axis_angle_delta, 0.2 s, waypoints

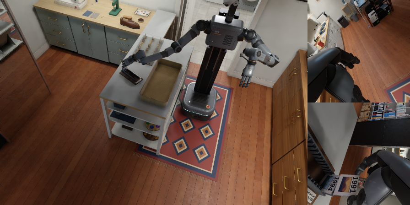R 463 -834 121, -37 -61 -70, 87 -50 -3, 30, tips 16 14 123, 26 76 125, 6 44 70, -13 41 63. L 570 207 380, 0 0 -100, -100 0 0, 96, tips 17 13 122, 29 -106 123, 6 -107 125, -18 -107 121. Base. Camera 1910 -187 1583, -59 -13 -79, -29 96 6

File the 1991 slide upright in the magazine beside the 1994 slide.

right position: 0.0 0.0 0.0; rotation: -0.19 -0.72 0.67 0.2; gripper: 1.5; thumb: 0.1 0.4 0.0; index: 0.0 -0.3 0.0; middle: 0.0 0.0 0.0; ring: 0.0 0.0 0.0
left position: 0.0 0.0 0.0; rotation: -0.13 0.99 -0.01 0.1
